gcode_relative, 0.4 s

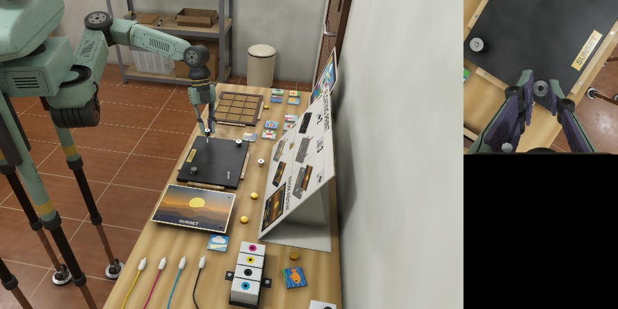R 601 112 73, 9 -33 -94, -96 -27 0, 19. Base. Camera 589 -902 757, 8 78 -62, 100 -9 1

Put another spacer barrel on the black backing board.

G91 G1 X0.1 Y0.0 Z-21.8 A0.0 B0.0 C0.0 S10.4
